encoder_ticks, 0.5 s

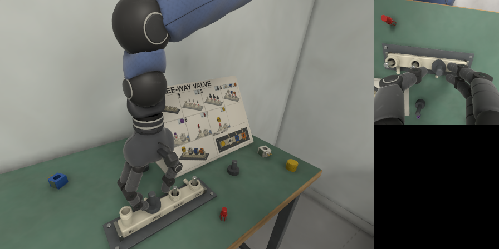R joints 101 23 -117 108 -66 3 93, 696 -43 84, 0 0 -100, 15 99 0, 45, tips 0 -34 176, 15 34 178, -15 34 178. Torso joints 786. Base. Camera 412 152 439, 60 -66 -45, -73 -68 2
3201,2305,718,3278,1301,2078,3102,45,0,-34,176,15,34,178,-15,34,178,786,0,0,2048

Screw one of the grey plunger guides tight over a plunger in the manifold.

3232,2281,665,3272,1351,2099,2488,44,0,-34,177,15,33,178,-15,33,179,787,0,0,2048
